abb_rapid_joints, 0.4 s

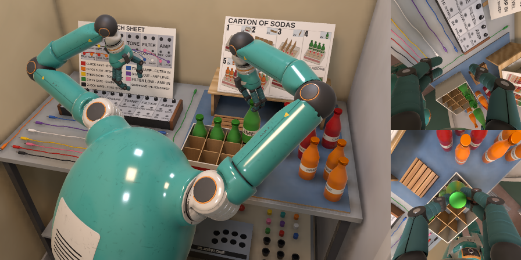R joints 151 54 -90 101 -67 92 2, 470 -57 272, 24 -9 -97, -26 -96 2, 13, tips 0 -15 144, 12 16 146, -12 15 146. L joints 145 124 -69 135 -56 106 46, 292 352 278, 28 -2 -96, 96 -4 28, 49, tips 0 34 145, 12 -32 147, -12 -33 146. Torso joints 391. Base. Camera -357 -602 955, 55 54 -63, 69 -72 -2
T_ROB_R: MoveAbsJ [151.0,53.8,-89.7,100.9,-67.3,91.7,1.7], vmax, fine, tool0;
T_ROB_R: g_MoveTo 12.8;
T_ROB_R: Set_thumb [0.0,-14.6,143.9];
T_ROB_R: Set_index [11.5,15.6,145.6];
T_ROB_R: Set_middle [-11.5,15.1,145.6];
T_ROB_L: MoveAbsJ [144.5,124.3,-68.8,135.4,-56.3,106.3,46.1], vmax, fine, tool0;
T_ROB_L: g_MoveTo 49.4;
T_ROB_L: Set_thumb [0.0,33.8,145.4];
T_ROB_L: Set_index [11.5,-32.4,146.6];
T_ROB_L: Set_middle [-11.5,-32.9,146.4];
Set_torso [390.6];
Set_base [0.0,0.0,0.0];

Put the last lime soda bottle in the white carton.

T_ROB_R: MoveAbsJ [147.6,53.7,-90.5,102.6,-69.1,89.1,2.5], vmax, fine, tool0;
T_ROB_R: g_MoveTo 0.2;
T_ROB_R: Set_thumb [0.0,11.2,130.0];
T_ROB_R: Set_index [11.5,-7.1,135.4];
T_ROB_R: Set_middle [-11.5,-6.3,136.0];
T_ROB_L: MoveAbsJ [144.3,124.1,-69.0,135.2,-56.7,106.1,45.8], vmax, fine, tool0;
T_ROB_L: g_MoveTo 49.7;
T_ROB_L: Set_thumb [0.0,33.9,145.4];
T_ROB_L: Set_index [11.5,-32.5,146.3];
T_ROB_L: Set_middle [-11.5,-33.0,146.3];
